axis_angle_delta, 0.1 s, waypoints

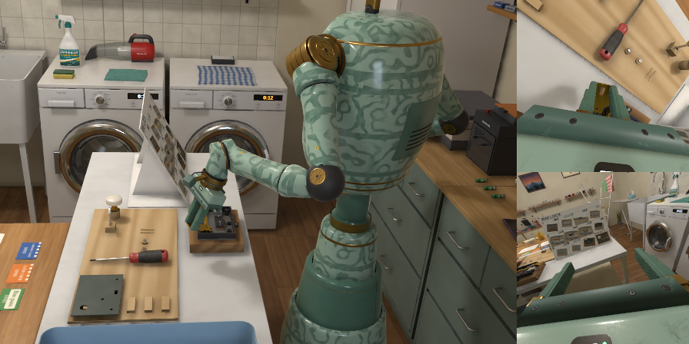R 332 -237 196, 80 58 -14, 58 -81 -1, 110. L 198 475 114, 25 27 -93, 94 -30 16, 23. Base. Camera -822 1443 910, 58 -70 -41, -75 -66 6

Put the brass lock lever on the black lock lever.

right position: 0.0 -0.1 0.0
left position: 0.5 -1.3 0.1; rotation: 0.23 0.37 -0.90 9.4; gripper: 1.8
base: 0.0 0.0 0.0
